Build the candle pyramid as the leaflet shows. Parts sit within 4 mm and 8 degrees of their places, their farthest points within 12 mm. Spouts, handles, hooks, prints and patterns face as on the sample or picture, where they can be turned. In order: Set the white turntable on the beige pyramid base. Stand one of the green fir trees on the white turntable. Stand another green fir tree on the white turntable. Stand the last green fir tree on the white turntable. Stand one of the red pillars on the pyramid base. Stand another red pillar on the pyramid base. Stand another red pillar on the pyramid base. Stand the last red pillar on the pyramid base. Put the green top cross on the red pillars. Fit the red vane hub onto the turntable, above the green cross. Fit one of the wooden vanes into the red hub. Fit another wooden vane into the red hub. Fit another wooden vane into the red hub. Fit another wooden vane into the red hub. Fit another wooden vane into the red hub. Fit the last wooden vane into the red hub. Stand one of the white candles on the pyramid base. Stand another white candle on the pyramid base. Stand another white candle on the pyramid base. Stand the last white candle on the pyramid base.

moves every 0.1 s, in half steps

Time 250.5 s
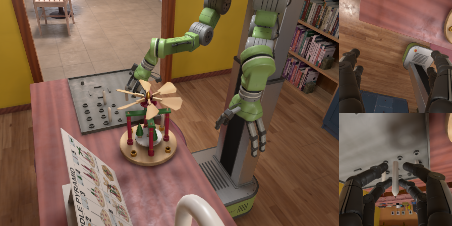C537 R470690537451587499501499400026t519480646i518521647m482512648r482487648e548642598 L564651423500600499438501578126t518574647i518426647m482426647r482574647e586613493

R612506437501492498500
R611506433501494498500
R613508434500494500500
R613506434500494500500e511502474
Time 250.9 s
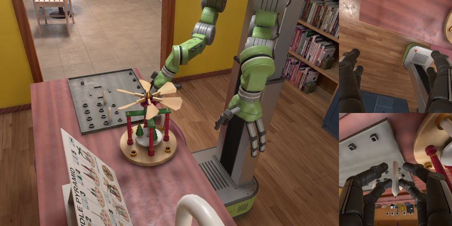C537 R492691523451587497505500400026t519480646i518521647m482512648r482487648e552641596 L564651423500600499438501578126t518574647i518426647m482426647r482574647e586613493

R613506434498492499500e511500468
R611506433499492497500e513496458
R608506432501492498500e514490450
R602506425500494500500e517488436
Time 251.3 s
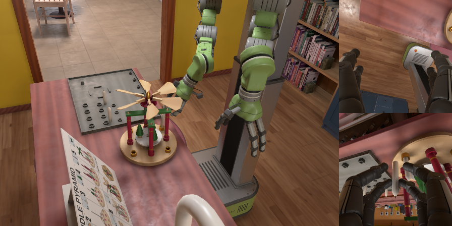C537 R514693508451587495510500401026t519480646i518521647m482512648r482487648e554641588 L564651423500600499438501578126t518574647i518426647m482426647r482574647e586614493

R576504410498494499500e516480418
R546504391498492499500e511474399 Le500498500
R527502381498492499500
R519500385498492499500
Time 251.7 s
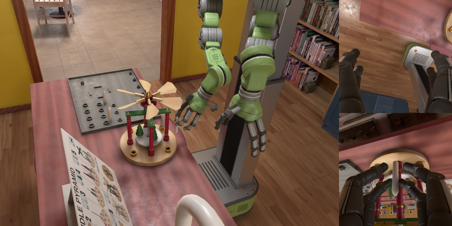C537 R525694486450586493515500401026t519480646i518521647m482512648r482487648e556635568 L564651423500600499438501578126t518574647i518426647m482426647r482574647e586613493

R502502404498494499500
R486504428498494499500
R468508457
R457508478497496501500
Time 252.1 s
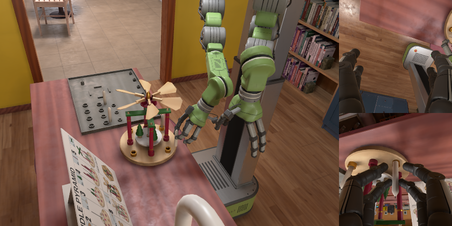C537 R523695470451586491518501402026t519480646i518521647m482512648r482487648e555627552 L564651422500600499438501578126t518574647i518426647m482426647r482574647e586614493

R458508492
R469504496
R486502498
hold
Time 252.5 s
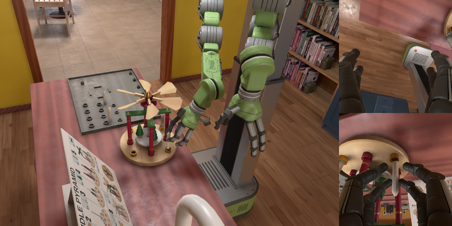C537 R516696468450586490519500402026t519480646i518521647m482512648r482487648e552626550 L564651423500600499438501578126t518574647i518426647m482426647r482574647e586613493

hold
hold
hold
hold
R500496504
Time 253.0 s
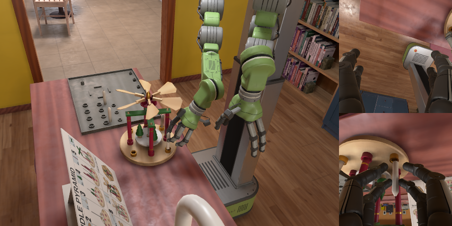C537 R516697468450586490519500402026t519480646i518521647m482512648r482487648e552626550 L564651423500600499438501578126t518574647i518426647m482426647r482574647e586613493

R500496504
hold
hold
R502500505502500501500
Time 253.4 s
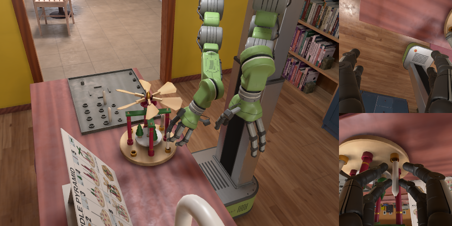C537 R516696468450586490519500402026t519480646i518521647m482512648r482487648e552626550 L564651423500600499438501578126t518574647i518426647m482426647r482574647e586613493

R504504506
R502504505503500499500
R501502503
R501504503
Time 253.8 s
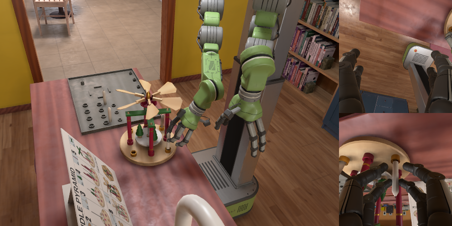C537 R516697469451587492519501402026t519480646i518521647m482512648r482487648e552626550 L564651423500600499438501578126t518574647i518426647m482426647r482574647e586613493

R501510503
R501510503
R501510503
R502512505
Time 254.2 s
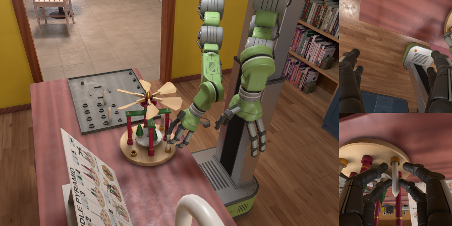C537 R516699468450586491519501402026t519480646i518521647m482512648r482487648e552626549 L564651423500600499438501578126t518574647i518426647m482426647r482574647e586613493

R500510504
R500508504
hold
hold
hold
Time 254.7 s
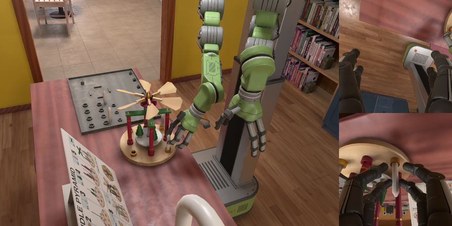C537 R516700468450586491519501402026t519480646i518521647m482512648r482487648e552626549 L564651423500600499438501578126t518574647i518426647m482426647r482574647e586613493

R501506503
R502506501
R501506509
R498506514
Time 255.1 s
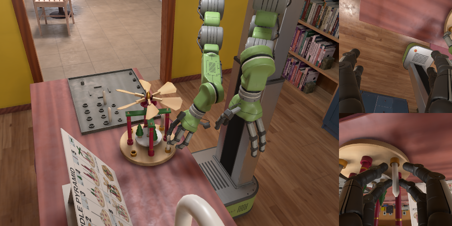C537 R516700469450586491519501402026t519480646i518521647m482512648r482487648e552626548 L564651423500600499438501578126t518574647i518426647m482426647r482574647e586613493

R499506508
R503506499
R503506503
R500506511
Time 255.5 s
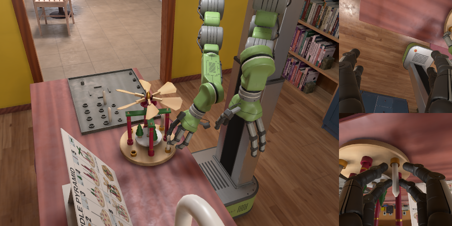C537 R516700469450586491519501402026t519480646i518521647m482512648r482487648e552626548 L564651423500600499438501578126t518574647i518426647m482426647r482574647e586613493

R500506506
R503506499
R500506504
R499506513
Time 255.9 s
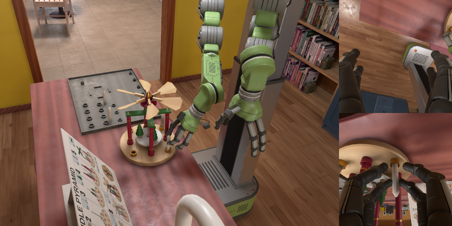C537 R516700469450586491519501402026t519480646i518521647m482512648r482487648e552626548 L564651423500600499438501578126t518574647i518426647m482426647r482574647e586613493

R499508508
R503508499
R503508503
R500506511
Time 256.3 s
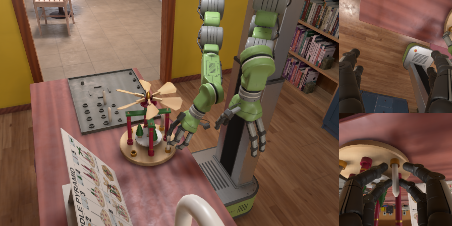C537 R516701469450586491519501402026t519480646i518521647m482512648r482487648e552626548 L564651423500600499438501578126t518574647i518426647m482426647r482574647e586613493

R499506508
R501506498
R501508503
R499506513
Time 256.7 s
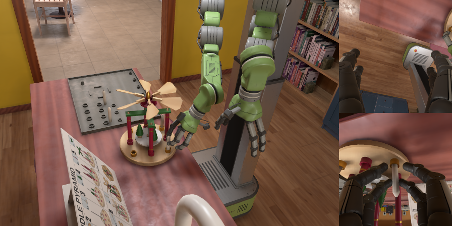C537 R516701468450586491519501402026t519480646i518521647m482512648r482487648e552625548 L564651423500600499438501578126t518574647i518426647m482426647r482574647e586613493

R501506509
R503506499
R501508503
R499506513
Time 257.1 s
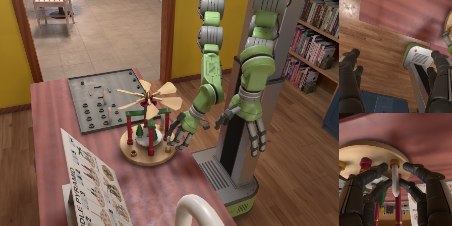C537 R516701468450586491519501402026t519480646i518521647m482512648r482487648e552625548 L564651423500600499438501578126t518574647i518426647m482426647r482574647e586613493

R501508509
R503506499
R502506501
R500506506
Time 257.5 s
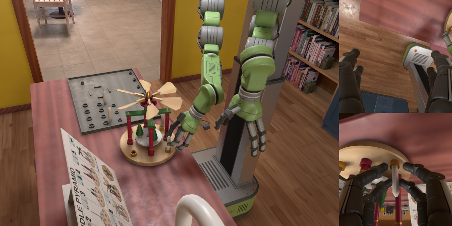C537 R516702468450586491519501402026t519480646i518521647m482512648r482487648e552625548 L564651423500600499438501578126t518574647i518426647m482426647r482574647e586613493

hold
hold
hold
R501506503
hold
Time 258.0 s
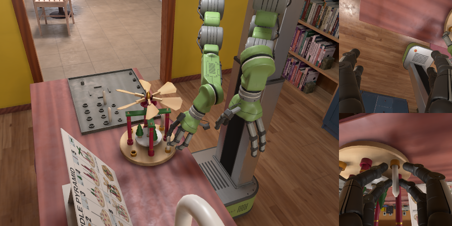C537 R516702468450586491519501402026t519480646i518521647m482512648r482487648e552625548 L564651423500600499438501578126t518574647i518426647m482426647r482574647e586613493

R501506509
R498506514
R499506508
R503506499
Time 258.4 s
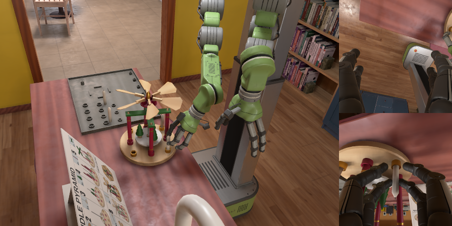C537 R516702469450586491519501402026t519480646i518521647m482512648r482487648e552626549 L564651423500600499438501578126t518574647i518426647m482426647r482574647e586613493

hold
R500504504
R499504508
hold
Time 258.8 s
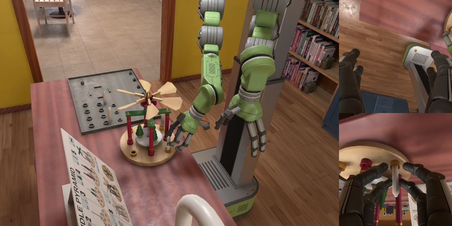C537 R516702469450586491519501402026t519480646i518521647m482512648r482487648e552626548 L564651423500600499438501578126t518574647i518426647m482426647r482574647e586613493

hold
hold
R500502504m500495498r500505498
R499500502500500500500m500499500r500501500
R500498500t500499500i500501500m500501500r500499500
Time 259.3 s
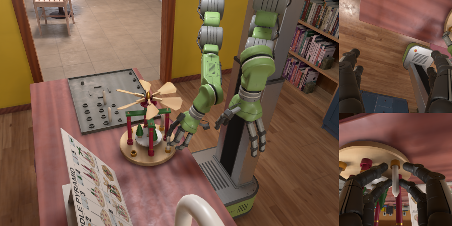C537 R516702469450586491519501402026t519480646i518521647m482513648r482487648e552626548 L564651423500600499438501578126t518574647i518426647m482426647r482574647e586613493

R504498502t500498500i500502500m500502500r500499500
R519496508t500497500i500503500m500502500r500498500
R533492514501498498500t500498500m500502500
R538488533504494495500t500501500i500499500m500502500r500498499
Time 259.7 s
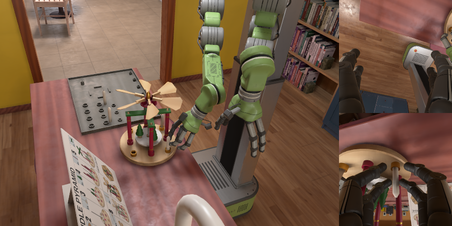C537 R519701469451587491520501402031t519477646i518524647m482515648r482484648e554627550 L564651423500600499438501578126t518574647i518426647m482426647r482574647e586613493

R532486554508488490500t500502500i500498500m500506499r500494499
R508490587512482487500t500502500i500497500m500506499r500494499
R485492611513476484500r500496499
R475496626513472484500
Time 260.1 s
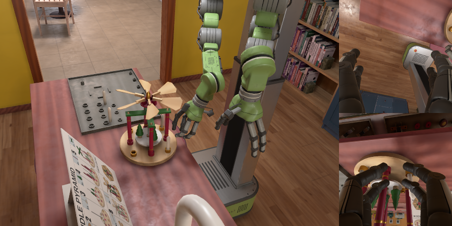C537 R523699485459591492532506405026t519479646i518521647m482520647r482479647e553635567 L564651423500600499438500578126t518574647i518426647m482426647r482574647e586613493

R473494629509472484500
R473496629506472485500e494532625
R473496629505470487500e502524622
R474496628503470488500e512514619
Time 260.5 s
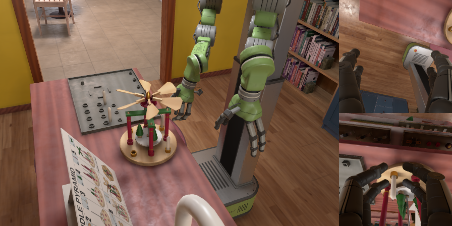C537 R518698511472595488552505414026t519479646i518521647m482521647r482479647e553641593 L564651423500600499438500578126t518574647i518426647m482426647r482574647e586614493

R468496621500470489500e522506610
R444496590495470491500e519504570
R415496554494470493500e508504523
R390496520493470497500e488506482
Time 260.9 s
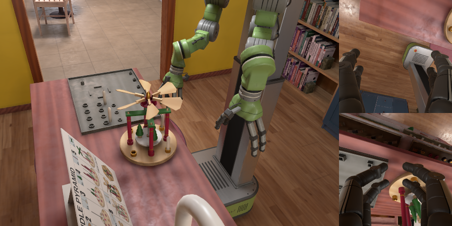C537 R510698529481596481567499426026t519479646i518521647m482521647r482479647e557642609 L564651423500600499438501578126t518574647i518426647m482426647r482574647e586614493

R378496502489470500500e469508459 Le500500500
R372496496488470504500
R373494494486472507500
R375494494485472509500
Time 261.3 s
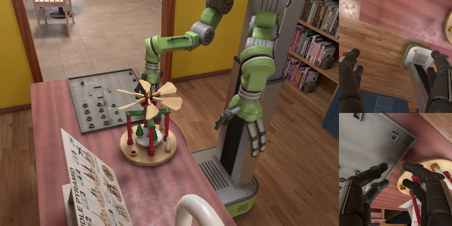C537 R482697529487594469583493444026t519479646i518521647m482521647r482479647e548643600 L564651423500600499438501578126t518574647i518426647m482426647r482574647e586614493

R380494497487474512500
R395494498486476514500
R408496497488480514500
R424496495490484513500
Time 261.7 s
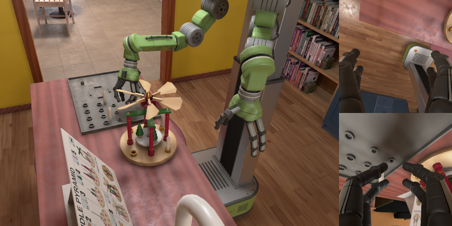C537 R459696529486589457592495460026t519479646i518521647m482521647r482479647e534642595 L564651423500600499438501578126t518574647i518426647m482426647r482574647e586614493

R441498496494488510500
R458498498494492509500
R471498501495496507500
R487498501
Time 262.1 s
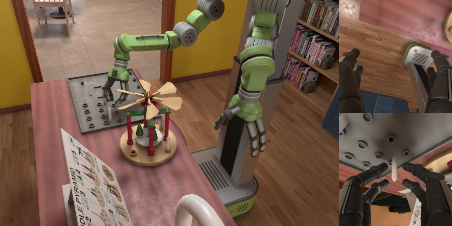C537 R449696528484587453594499467026t519479646i518521647m482521647r482479647e528641593 L564651423500600499438501578126t518574647i518426647m482426647r482574647e586614493

hold
hold
hold
hold
R502498501
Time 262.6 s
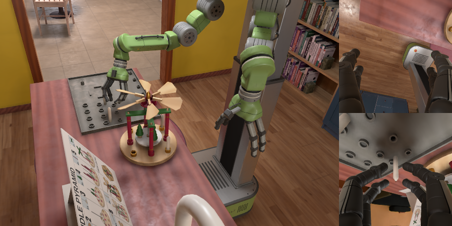C537 R448696528483586452594500467026t519479646i518521647m482521647r482479647e528641593 L564651423500600499438501578126t518574647i518426647m482426647r482574647e586614493

R503500499500498500500
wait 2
R501498503
hold
R499506497
